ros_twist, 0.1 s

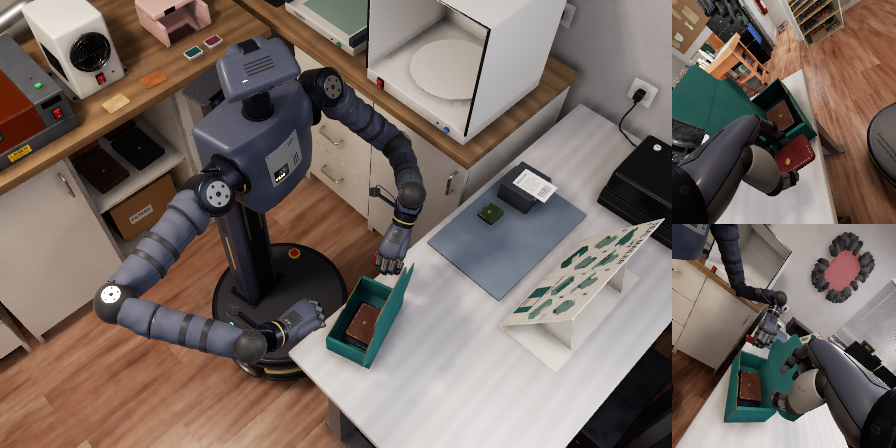R 416 -280 1053, 9 41 -91, 21 88 42, 17, tips 15 24 125, 15 69 125, 6 43 75, -10 40 66, -22 39 59. L 431 38 907, 0 0 -100, -14 99 0, 39, tips 15 -19 124, 21 -73 125, 4 -73 126, -12 -70 121, -28 -69 109. Base. Camera 869 -772 2418, -34 45 -82, 81 59 -1

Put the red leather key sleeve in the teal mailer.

right_twist: {linear: {x: 0.000, y: 0.000, z: 0.000}, angular: {x: 0.00, y: 0.00, z: 0.00}}
right_gripper: {position: 0.017}
right_thumb: {thumb_x: 0.000, thumb_y: 0.000, thumb_z: 0.000}
right_index: {index_x: 0.000, index_y: 0.000, index_z: 0.000}
right_middle: {middle_x: 0.000, middle_y: 0.000, middle_z: 0.000}
right_ring: {ring_x: 0.000, ring_y: 0.000, ring_z: 0.000}
right_little: {little_x: 0.000, little_y: 0.000, little_z: 0.000}
left_twist: {linear: {x: 0.052, y: -0.234, z: -0.016}, angular: {x: 0.00, y: 0.00, z: 0.00}}
left_gripper: {position: 0.024}
left_thumb: {thumb_x: 0.000, thumb_y: 0.000, thumb_z: 0.000}
left_index: {index_x: 0.000, index_y: 0.000, index_z: 0.000}
left_middle: {middle_x: 0.000, middle_y: 0.000, middle_z: 0.000}
left_ring: {ring_x: 0.000, ring_y: 0.000, ring_z: 0.000}
left_little: {little_x: 0.000, little_y: 0.000, little_z: 0.000}
cmd_vel: {linear: {x: 0.000, y: 0.000}, angular: {z: 0.00}}
